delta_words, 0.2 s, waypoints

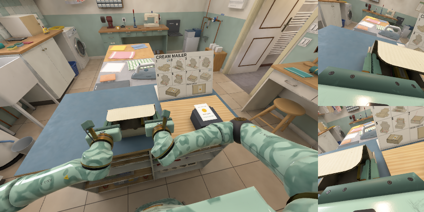R -16 395 330, -18 30 94, 98 2 18, 2. L -222 391 291, -22 29 93, 97 0 23, 2. Base. Head -12 46. Camera 524, 0 72 70, 100 0 0

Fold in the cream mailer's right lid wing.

R right 3 down 13 near 5 tipaway 7 cw 1 tipleft 1 open 12 L left 2 down 14 near 7 tipaway 6 ccw 1 tipleft 1 open 1 B500500500
